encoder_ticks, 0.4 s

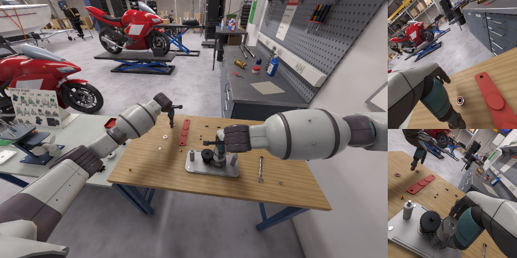R joints 104 44 -110 130 37 -77 98, 566 -73 135, 0 0 -100, 100 0 0, 52, tips 21 20 153, 34 93 154, 9 93 154. L joints 62 35 -47 82 28 -71 47, 860 261 58, 0 -1 -100, -98 -22 0, 76, tips 22 8 153, 21 -123 154, 8 -54 93. Torso joints 531. Base. Camera 157 10 670, 71 9 -70, 12 -99 0
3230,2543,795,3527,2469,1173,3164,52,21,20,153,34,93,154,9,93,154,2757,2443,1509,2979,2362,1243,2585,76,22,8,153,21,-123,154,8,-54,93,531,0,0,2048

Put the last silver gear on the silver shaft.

3212,2542,790,3518,2448,1179,3168,37,23,40,150,33,82,153,9,85,152,2757,2443,1509,2979,2363,1243,2585,52,22,-9,153,21,-105,154,8,-54,93,531,0,0,2048
